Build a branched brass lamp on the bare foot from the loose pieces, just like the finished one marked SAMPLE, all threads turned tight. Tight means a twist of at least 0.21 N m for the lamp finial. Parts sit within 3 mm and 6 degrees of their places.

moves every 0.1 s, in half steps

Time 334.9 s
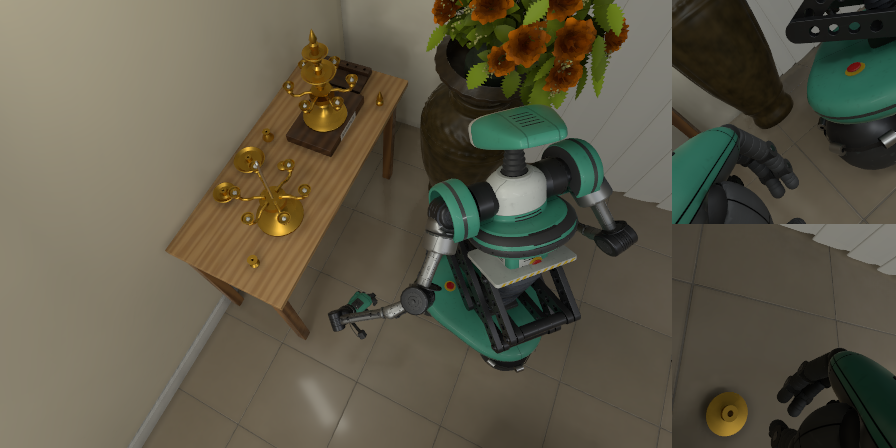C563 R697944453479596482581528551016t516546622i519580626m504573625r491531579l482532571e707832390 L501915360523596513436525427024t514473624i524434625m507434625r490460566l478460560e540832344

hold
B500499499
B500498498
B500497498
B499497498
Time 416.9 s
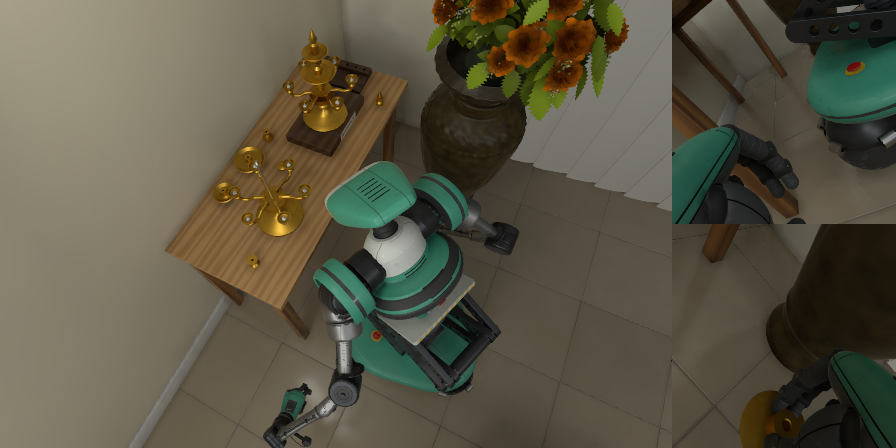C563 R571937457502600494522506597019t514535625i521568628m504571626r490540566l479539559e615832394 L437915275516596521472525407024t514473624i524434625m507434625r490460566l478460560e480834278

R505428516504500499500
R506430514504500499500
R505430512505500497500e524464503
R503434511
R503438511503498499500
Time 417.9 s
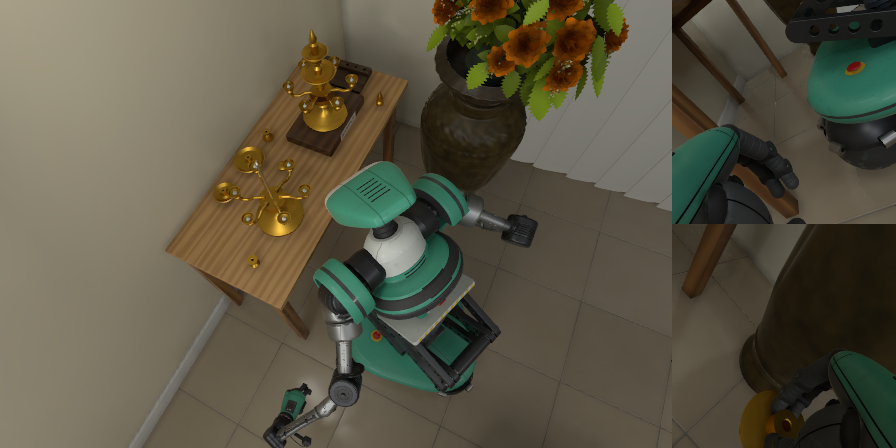C563 R573907463503600499521500598019t514535625i521568628m504571626r490540566l479539559e625816393 L437915275516596521472525407024t514473624i524434625m507434625r490460566l478460560e480834278

R501464504e509478499
R501466503e507480498
R502470501
R502478501
R499480504
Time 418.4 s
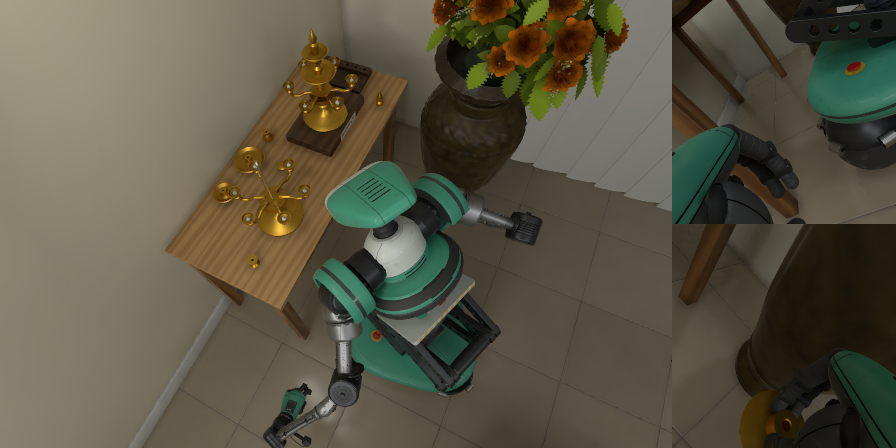C563 R573900463503600499521500598019t514535625i521568628m504570626r490540566l479539559e627811393 L437915275516596521472525407024t514473624i524434625m507434625r490460566l478460560e480834278

R502486501
R500492500
hold
hold
hold
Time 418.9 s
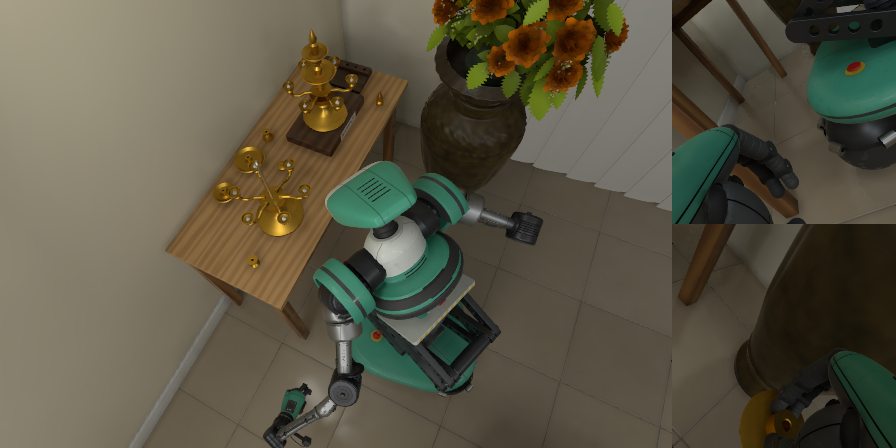C563 R573899463503600499521500598019t514535625i521568628m504570626r490540566l479539559e627811393 L437915275516596521472525407024t514473624i524434625m507434625r490460566l478460560e480834278

hold
hold
R502496501
hold
hold
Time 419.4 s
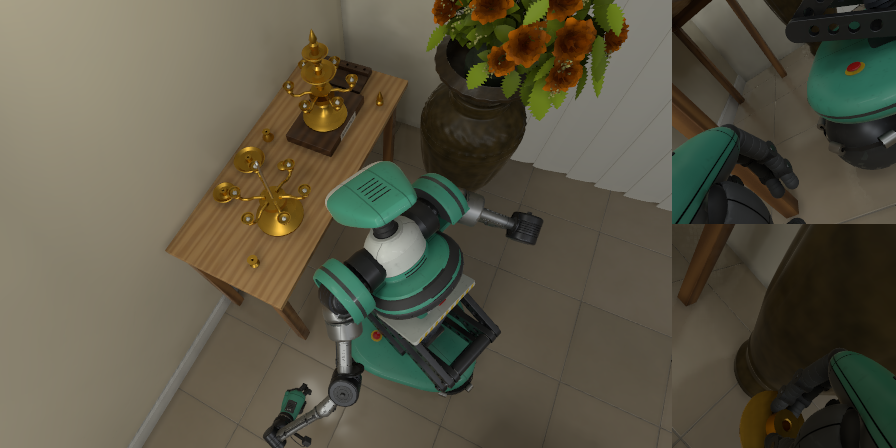C563 R573899464503600499521500598019t514535625i521568628m504570626r490540566l479539559e627810393 L437915275516596521472525407024t514473624i524434625m507434625r490460566l478460560e480834278

hold
R501498498
L500496500
L500492500
R500498500e501498504 L500488500e503490499
Re501498504 L500484500e500484500
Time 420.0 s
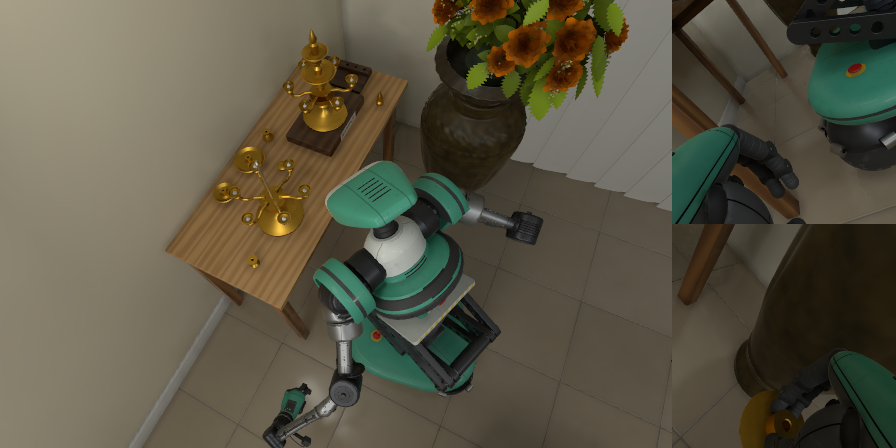C563 R573899463503600499521500598019t514535625i521568628m504571626r490540566l479539559e627810393 L437913275516596521472525407024t514473624i524434625m507434625r490460566l478460560e480833278

R500498500e501498503 L499480502e498478499
Re499498502 L500480500e499476497
Re497496501 L500476500e499474496
Re497494501 L500472500e501470496
R501498498e496494501 L500468500502500501500e501466496
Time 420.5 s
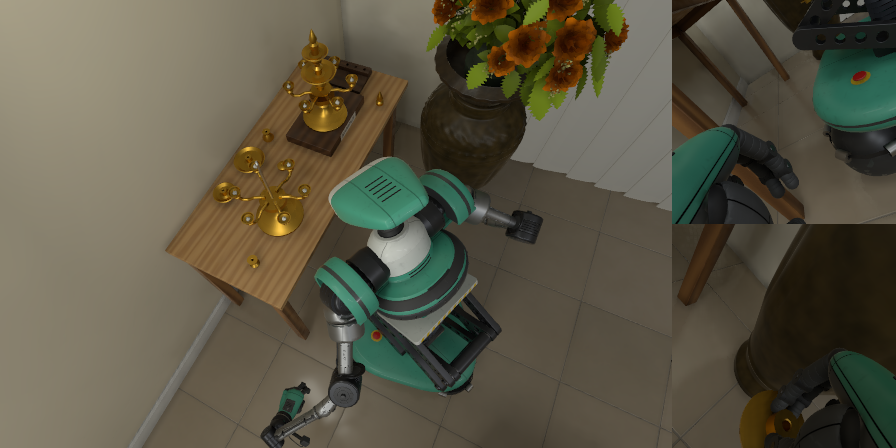C563 R574899464503600500521500598019t514535625i521568628m504571626r490540566l479539559e627810393 L437907276516596522472525407024t514473624i524434625m507434625r490460566l478460560e480827277

Re494492500 L500464500e499462496
Re492490500 L500462500e501460496
R498498499e490488499 L500460500e501456496
R499500497e488488498 L501460498e502454494
Re488486498 L500456500e502452494
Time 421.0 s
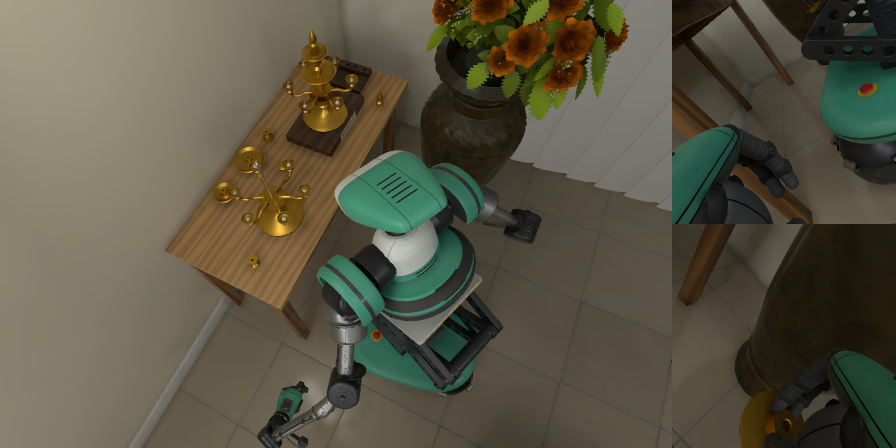C563 R574900463503600500521500598019t514535625i521568628m504571626r490540566l479539559e625807393 L437897276515596522472526408024t514473624i524434625m507434625r490460566l478460560e480817276

Re486482498 L500454500e504452495
Re484482497 L500452500e504452495
R499498497e484482497 L501452498e504452493
Re484480499 L501452498e506452494
Re482478499 L500450500e506452494
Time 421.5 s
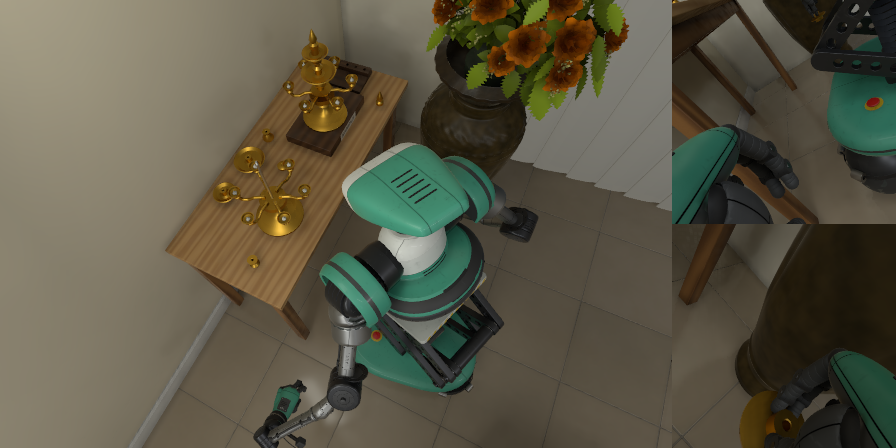C563 R574900463503600500521500598019t514535625i521568628m504571626r490540566l479539559e621803393 L437885276515596522472526408024t514473624i524434625m507434625r490460566l478460560e481805274

Re480478498 L500452500e504452495
R499496497e479478500 L500456500e502452494
Re479476500 L501458498e500454494
Re477476501 L501458498e502454494
R500496500500498500500e477476501 L500458500e501456496
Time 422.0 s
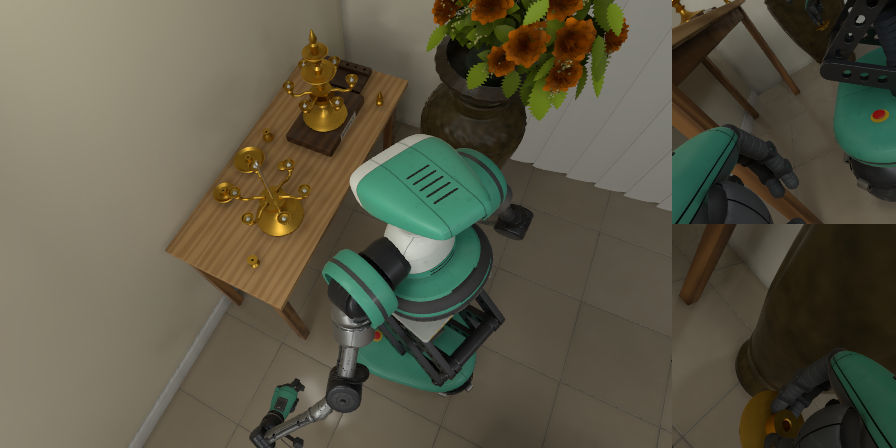C563 R574900463503600500522500598019t514535625i521568628m504570626r490540566l479539559e615798393 L437875275515596522472526408024t514473624i524434625m507434625r490460566l478460560e482793273

R500496500e474476502 L500458500e501456496
Re474474504 L500458500e501456496
R498496499e471474506 L501458498e501454496
Re469472507 L501458498e501454496
Re466472508 L501458498498500499500e499454496
